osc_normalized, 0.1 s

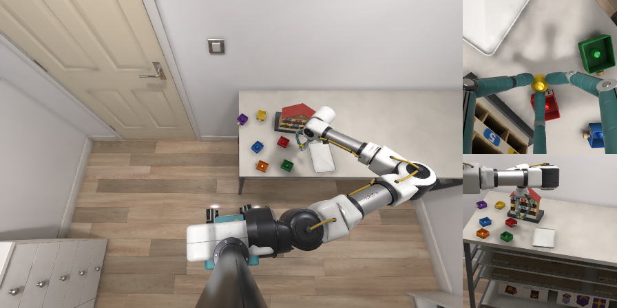R 448 -444 114, 1 0 -100, -13 99 0, 18, tips 0 -16 199, 13 7 199, -13 7 199. Base. Camera 30 -18 1152, 36 -3 -93, -9 -100 -1

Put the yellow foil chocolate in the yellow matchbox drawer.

[0.111, 0.130, 0.059, 0.000, 0.000, 0.000, 0.96, 0.000, 0.000, 0.000, 0.000, 0.000, 0.000, 0.000, 0.000, 0.000, 0.000, 0.000, 0.000]
